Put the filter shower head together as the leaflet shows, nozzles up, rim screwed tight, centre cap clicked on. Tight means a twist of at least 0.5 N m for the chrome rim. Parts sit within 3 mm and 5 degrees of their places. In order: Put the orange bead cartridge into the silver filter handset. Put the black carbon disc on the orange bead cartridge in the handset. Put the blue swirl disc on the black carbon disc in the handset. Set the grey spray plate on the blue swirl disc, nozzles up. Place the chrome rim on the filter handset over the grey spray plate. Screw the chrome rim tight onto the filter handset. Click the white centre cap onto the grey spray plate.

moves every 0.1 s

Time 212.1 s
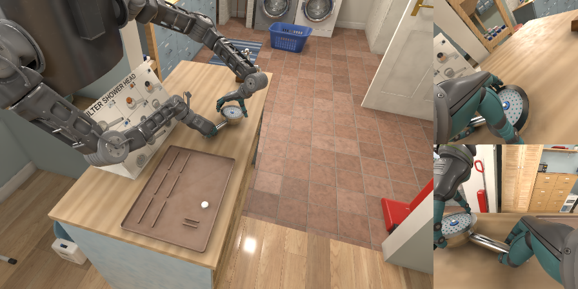C544 R497688472529587541581500442009t516530624i515562625m506545563r490543556e423630387 L522679499500600500588500453096t516523618i520381617m503384620r487388618e484599541

L500491501500480500500t499505495i500498496m500494496r500488494
L499494501500467500500t499500498i501502500
L499498500500453500500i501503502
L499501500500447500500t500499501
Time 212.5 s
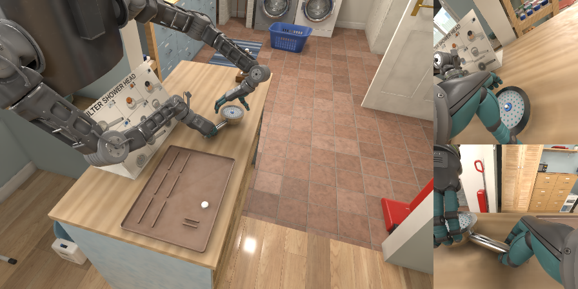C544 R497688472529587541581500442009t515530624i515562625m506545563r490543556e423630387 L521677499500600500600500508096t515525615i521381616m503381618r487380614e481598545

L499501501500446500500
L499500501499445500500e480485529
L500499500499445499500
L501499499499446499500
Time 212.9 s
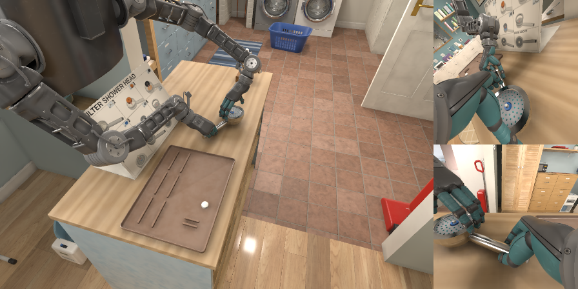C544 R497688472529587541581500442009t515530624i515562625m506545563r490543556e423630387 L521677499500600501562499578096t515525616i521382616m503381618r487380614e473593557

L500500499499446499500
L500500500500447499500
L500500500499449499500
L500500499499457499500
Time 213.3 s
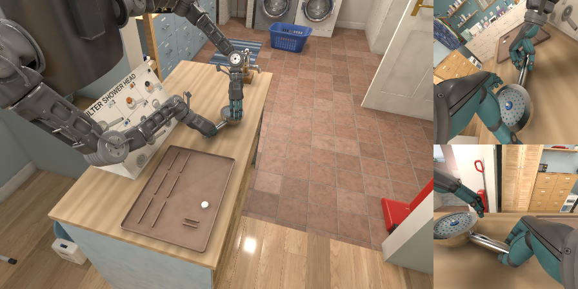C544 R497688472529587541581500442009t515530624i515562625m506545563r490543556e423630387 L521677499499600501490499600096t515525616i521382616m503381618r487380614e464580567

L499500499499467499500
L500500498499476499500
L500500499500481500500
L500500500500484500500
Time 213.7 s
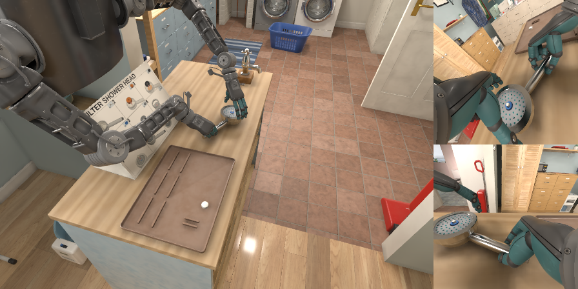C544 R497688472529587541581500442009t515530624i515562625m506545563r490543556e423630387 L521677499499600501456499590096t515525616i521382616m503381618r487380614e463573570

L500500499500485499500
L499500499500485500500
L500500499500485500500
L500500500500485500500
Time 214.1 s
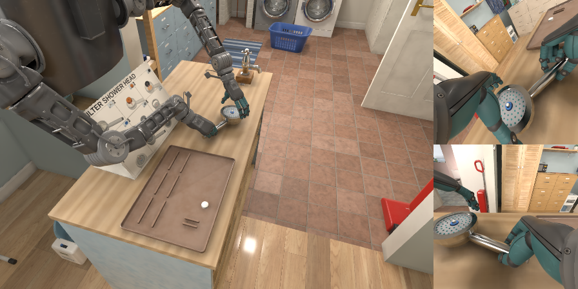C544 R497688472529587541581500442009t515530624i515562625m506545563r490543556e423630387 L521677499500600501437499578096t515525616i521382616m503381618r487380614e462571570

L500500500499485500500
L500500500500485500500
L500500500500484500500
L501500500500483500500
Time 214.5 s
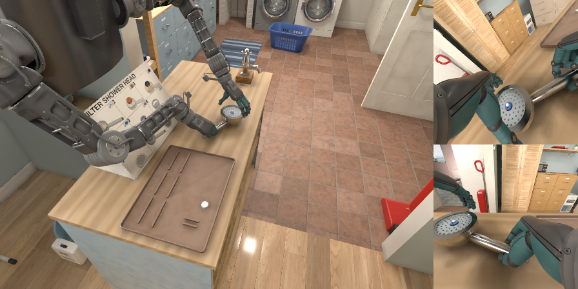C544 R497688472529587541581500442009t515530624i515562625m506545563r490543556e423630387 L521677499499600500421499561096t515525616i521382616m503381618r487380614e462571570

L501500499500482499500
L501500499500477499500
L500500499500470500500
L501500500500460500500
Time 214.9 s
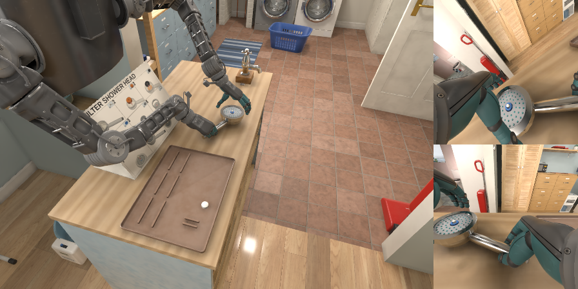C544 R497688472529587541581500442009t515530624i515562625m506545563r490543556e423630387 L521677498499600500403499526096t515525616i521382616m503381618r487380614e461575570

L501500500500453499500e500535491
L500502499500461499500
L500505499500474500500
L500507501500482501500
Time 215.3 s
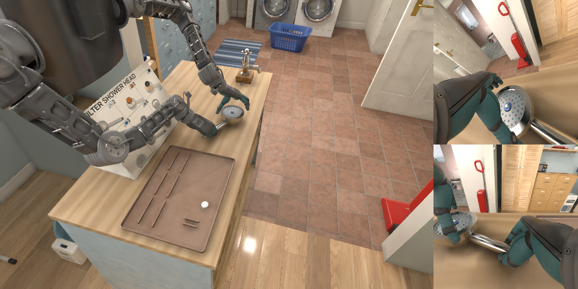C544 R497688472529587541581500442009t515530624i515562625m506545563r490543556e423630387 L521678498500600499402500478096t515525616i521382616m503381618r487380614e460588566

L500506501501486500500
L500503500501492500500
hold
hold
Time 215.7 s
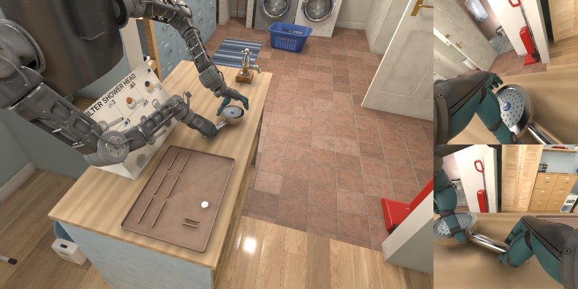C544 R497688472529587541581500442009t515530624i515562625m506545563r490543556e423630387 L521680499500600500406500465096t515525616i521382616m503381618r487380614e460593564

hold
Lt500498502i500503503m501505504r500505504
L500502500500502500500t500495503
L499503499500503500500i500505503m500505503r500506504
L499502500500503500500i500507504m500506503r500507504
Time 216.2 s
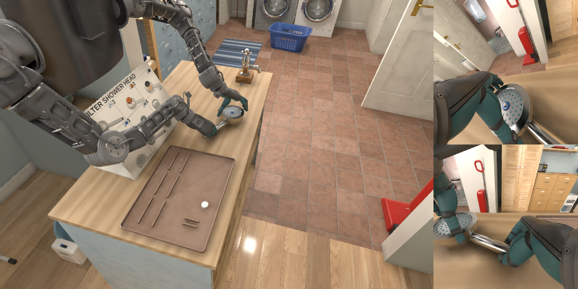C544 R497688472529587541581500442009t515530624i515562625m506545563r490543556e423630387 L521680498500600500405500468096t515521618i521385619m504386621r487385618e460593564

L500501500500503500500t500497501m500506503r500507503
L500500500500503500500t500498501i500505503m500505503r500507503
L500500500500504500500t500498501i500505503m500505502r500506501
L500500500500510500500t500496502i500506502m500505501r500505501
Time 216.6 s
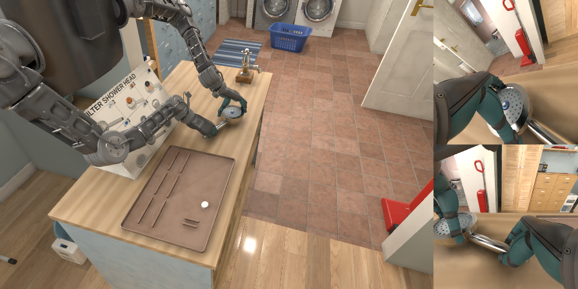C544 R497688472529587541581500442009t515530624i515562625m506545563r490543556e423630387 L521681498500600500404500471096t515519619i521390622m504392625r487393621e460592565

L500501500500517500500t500495503i500501500m500505500r500505500
L499501500500529500500t499500500m500501500r500505500
L499502500500540501500t500489503i500506503m500503501r500501500
L499502501500542501500t500478505i500514505m500507502
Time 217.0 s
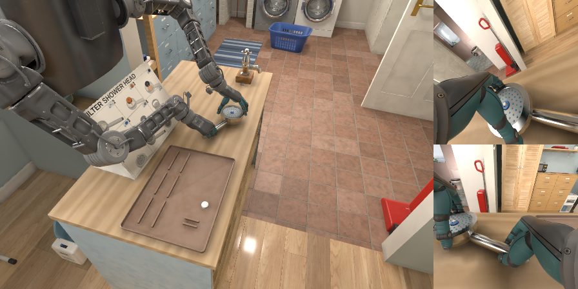C544 R497688472529587541581500442009t515530624i515562625m506545563r490543556e423630387 L521681498500600501400500505096t516518620i521391622m504394625r487400622e461582568

L499501501499538501500t500470505i500520506m501511502
L499501501499530500500t499473504i499522505m501511501
L499502501500523500500
L499503500500518501500m501512501r500501500
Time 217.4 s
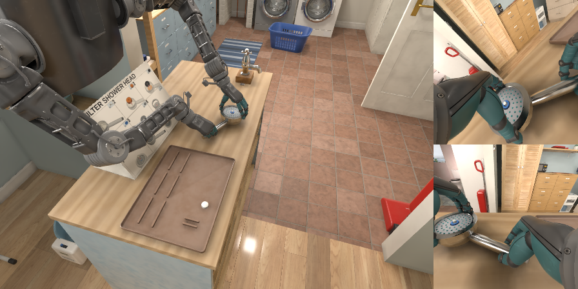C544 R497688472529587541581500442009t515530624i515562625m506545563r490543556e423630387 L521681498500600500416500553096t516514622i521390623m504394625r487398622e461574570

L499502500500516501500t498475503m501513501
L499502501500515501500
L499502500500515501500i500522506r501505501
L499502500500515500500
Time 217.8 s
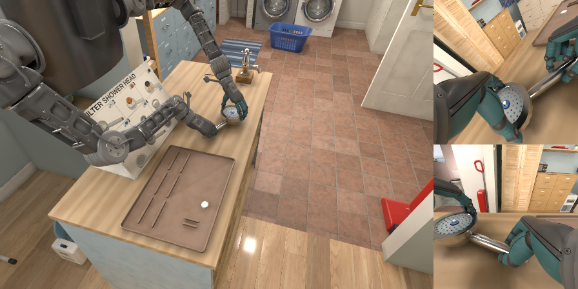C544 R497688472529587541581500442009t515530624i515562625m506545563r490543556e423630387 L521681499500600500431500572096t516513622i521390622m504393625r487398621e462573570

L499502500500515500500t497477503i500524506m501515501
L499503500501515501500
L499503500501516501500
L498502500500516501500
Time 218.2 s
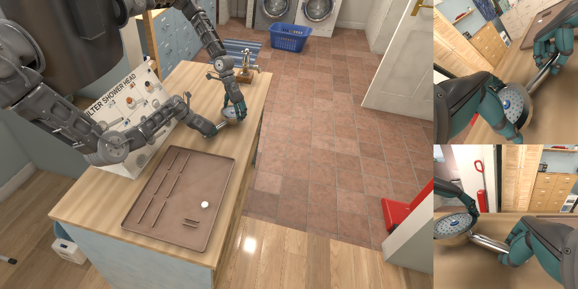C544 R497688472529587541581500442009t515530624i515562625m506545563r490543556e423630387 L521680499501600500451500587096t517514622i521390622m504393625r488399622e463573569

L498502501500516501500
L498503501501518501500
L498503501501523501500t496476503m501514502
L498503501500531501500
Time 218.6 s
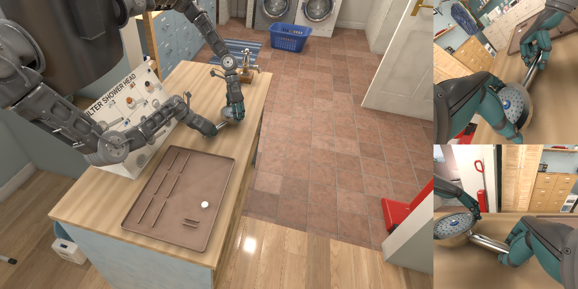C544 R497688472529587541581500442009t515530624i515562625m506545563r490543556e423630387 L521680499501600500472500596096t516514622i521390622m504393625r488399622e464576568

L498502501500538501500
L498502501501539501500
L498503501501535501500
L498502501501532501500t497478503i499525506m501515501
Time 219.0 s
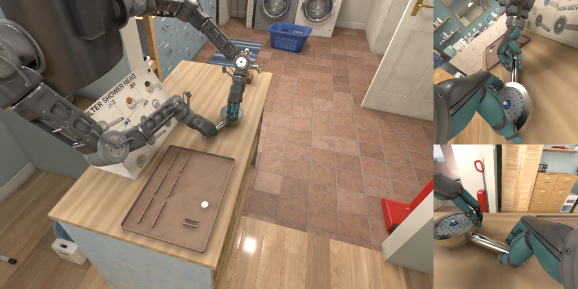C544 R497688472529587541581500442009t515530624i515562625m506545563r490543556e423630387 L521680499501600499530501595096t515514622i522390622m504393625r488398622e468585563

L498502501502531501500
L499502501502529501500
L499502501502525501500
L499502501502522500500
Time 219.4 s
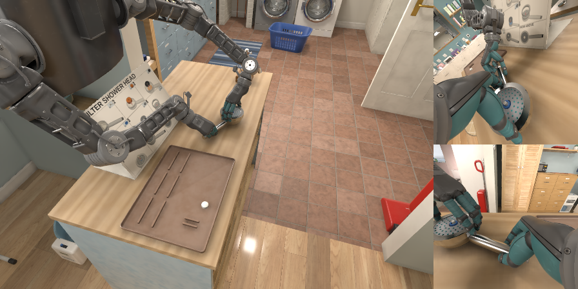C544 R497688472529587541581500442009t515530624i515562625m506545563r490543556e423630387 L521680499500600499566501575096t515514622i522390622m504393625r488398622e473592557

L499502501501521500500
L499502502501521500500
L500502501502522500500
L500502501502522500500
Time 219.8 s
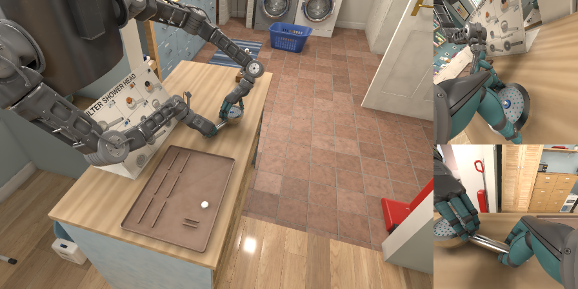C544 R497688472529587541581500442009t515530624i515562625m506545563r490543556e423630387 L521680499500600498586501551096t515514622i522390622m504393625r487398622e477595552

L500502501502521500500
L500502501502521500500t498479503i499525506r500505501
L500502501501522500500
L500501502501522500500
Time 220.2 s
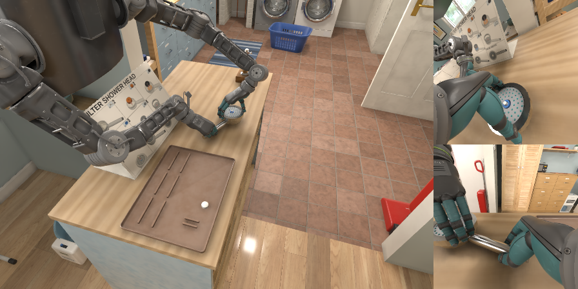C544 R497688472529587541581500442009t515530624i515562625m506545563r490543556e423630387 L521680499499600499598501522096t515514622i522390622m504393625r487398622e480597547

L500501502501521499500
L500501501501521499500
Rt500515496 L501501501501521500500
L501502501501522500500t499480503i498526506
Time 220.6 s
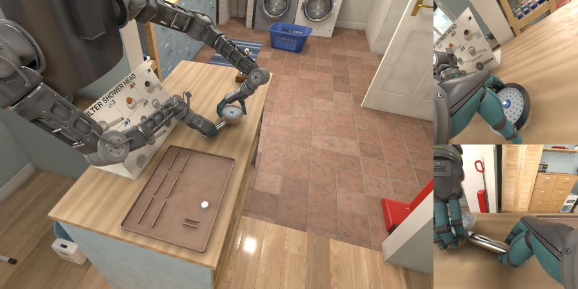C544 R497688472529587541581500442009t515530624i515562625m506545563r490543556e423630387 L521680499499600499600500491096t515514622i521390622m504393625r487398622e482598544

L501501501501522500500
L501501501501521499500
L501501501501521499500
L501501501501522500500
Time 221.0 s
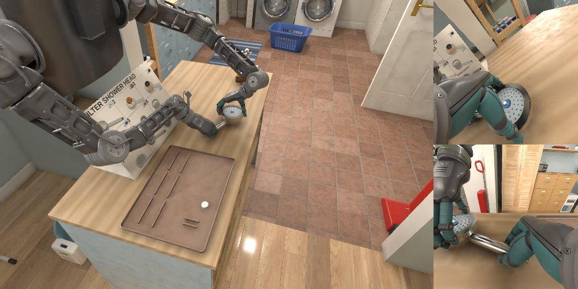C544 R497688472529586541581500442010t515529624i515562625m506545563r490543556e423630387 L521680499500600499594500465096t517514622i520390622m503393625r486399622e484598541

L501501501501522500500t495480503i501526506
Rt499517494i502486495 L500501502501518500500
L500501502501511500500t490479503
R500500499500500500500 L500500500500496500500t488478502m505512501r502501500
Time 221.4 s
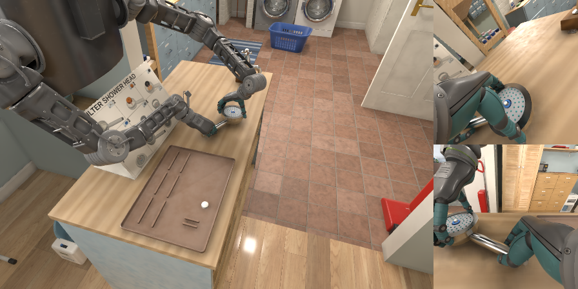C544 R497688473529586541581500442010t517527624i516560624m506545563r490543556e423630388 L522680499500600499582499442096t522516622i519391623m501395625r486401622e485598541

Rt498518495i502488496 Lt486478502m505511501
hold
Lm503513501r501504501
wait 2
L499501500501505500500
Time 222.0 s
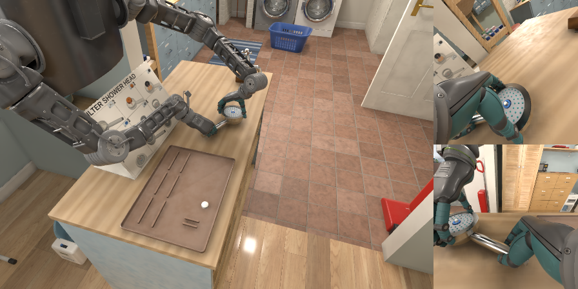C544 R497688473529586541581500442010t516528624i516561625m506545563r490543556e423630388 L522680498500600498586499448096t517515622i521391623m503394625r488400622e484598541

L499501500501507500500
L499500501500507501500
R500500500 L500500500500500500500t489479502r500503500
hold
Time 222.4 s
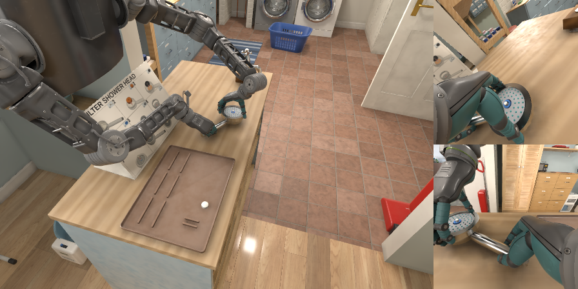C544 R496688473529586541581500442010t516528624i516561625m506545563r490543556e423630388 L522680498500600498583499445096t518515622i520391623m503395625r488400622e485598541

hold
hold
hold
R501499499t498516495i502489496 L500499500t491481503i500523505m502512501
R501498499t499507498i501495498 Lt496492502i500510503m502505501r500502500
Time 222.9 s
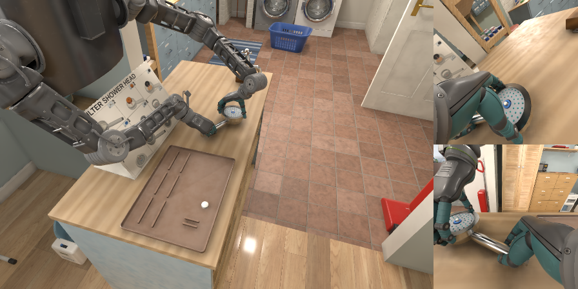C544 R496688473529586541581500442010t516528624i516561625m506545563r490543556e423630388 L522680498501600498585499447096t516515622i521392623m504394625r487400622e485598541

R501496499t500499500i500501500 L500498500t501500500i500499500m500499500r500499500
R501494499t500497500i500502500 L500495500t500501500i500496498m500496499r500496500
R500487500t500496500i500504500 L500489500t500502499i500495497m500495497
R500478500t500488500i500514501m500500502r500499503 L500482500t499509496i500488492m500488492r500484493
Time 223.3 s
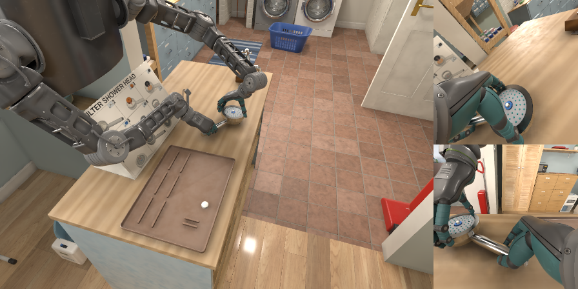C544 R496685473529586541581500442015t516524624i515565625m506545563r490543556e423630387 L522678498501600498584499446096t516518621i521391623m504391624r487397622e485597542

R500468500t500483499i500520500m500500504r500497506e506497493 L500475500t499513491i500483488m500488491r500481490
R500465500t499488500i500515500m500500506r500497507e508495494 L500474499t499511493i500489492m500489493e504483507
R500470500t499495500m500500506r500499506 L501483500t499505496i500494495r500492495e504486504
R500478500m500500506r500500504 Lt499500499i500500499e502494501
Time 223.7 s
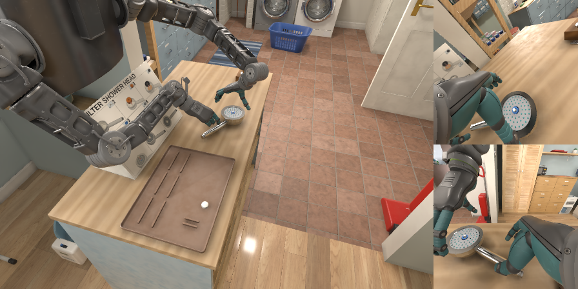C544 R497671473529586541581500442039t515510624i515583625m506545569r490540563e425628385 L522668498501600498584498446096t515530614i521376613m504378615r487378612e485592544

R500489500m500499505 Lt497499500
R500496500r500500502 Lt499499500
Rr500500501 L500500500t501499500i500501500
hold
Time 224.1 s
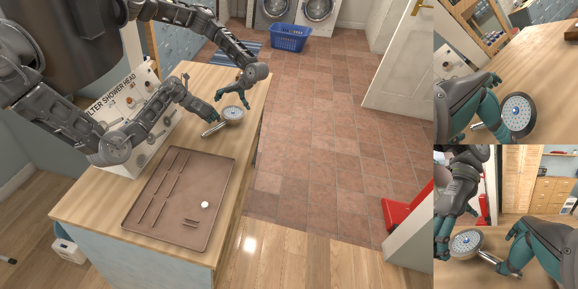C544 R496668473529586541581500442038t515510624i515583625m506544574r490540566e426628384 L522668498501600498584499446096t515529614i521378613m503377615r487377611e486591544

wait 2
Li500500501m500501500
Lt500497503i498504504m500515503r500508503
Lt500491506i496510507m501555495r500541505
Lt500487508i495514509m502569475r501575481
